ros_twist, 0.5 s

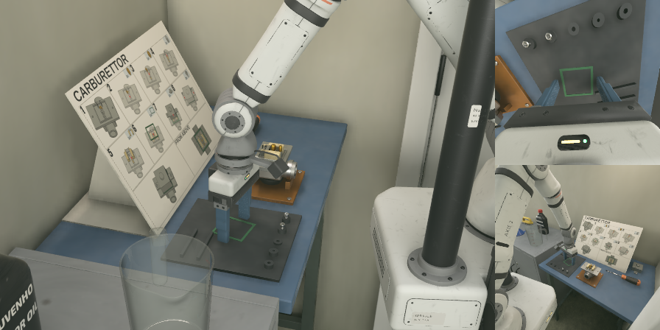R 97 473 12, 0 0 -100, -91 41 0, 73. Base. Camera -892 428 699, 87 2 -49, 3 -100 2

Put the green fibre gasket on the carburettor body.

twist: {linear: {x: 0.000, y: 0.000, z: 0.000}, angular: {x: 0.00, y: 0.00, z: 0.02}}
gripper: {position: 0.056}
cmd_vel: {linear: {x: 0.000, y: 0.000}, angular: {z: 0.000}}
